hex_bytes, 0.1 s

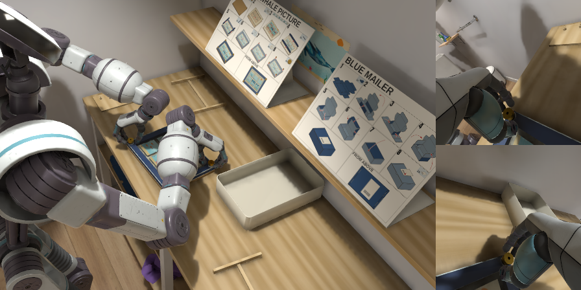R 40 1287 1280, 0 100 0, 99 0 -13, 29, tips 21 34 153, 33 83 154, 9 83 154. L -290 1288 1393, 0 100 0, 100 0 -6, 30, tips 21 -33 153, 34 -83 155, 8 -83 154. Base. Camera 1342, 4 68 73, 100 -5 0

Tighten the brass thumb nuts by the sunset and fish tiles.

800800800800800800BBF800800800800800800800800800800800800800800800BA7800800800802811800800800800800800800
